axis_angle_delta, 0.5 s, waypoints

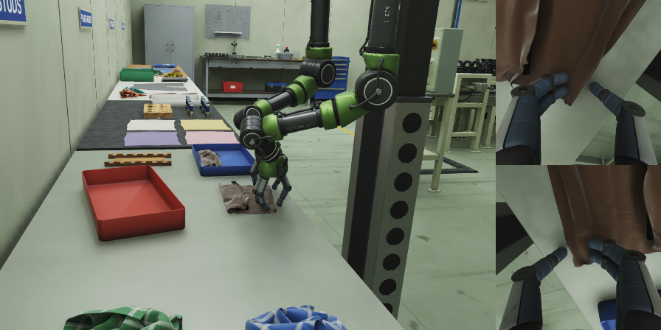R 260 -77 837, -1 0 -100, 96 -27 -1, 31, tips 0 -25 145, 12 23 146, -12 23 146. L 287 88 837, -2 -1 -100, -97 -25 2, 32, tips 0 25 145, 12 -24 146, -12 -24 146. Base. Camera 637 1257 1316, -22 -93 -29, -98 21 4

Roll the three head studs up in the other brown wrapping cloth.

right position: 0.1 -0.1 -0.2; rotation: -0.04 0.99 0.13 0.5; gripper: 2.2; thumb: 0.0 0.5 0.0; index: 0.0 -0.4 0.1; middle: 0.0 -0.4 0.1
left position: 0.3 0.2 -0.1; rotation: 0.02 -1.00 0.01 0.2; gripper: 2.2; thumb: 0.0 -0.4 0.0; index: 0.0 0.6 0.0; middle: 0.0 0.6 0.0
base: -0.1 0.0 0.0
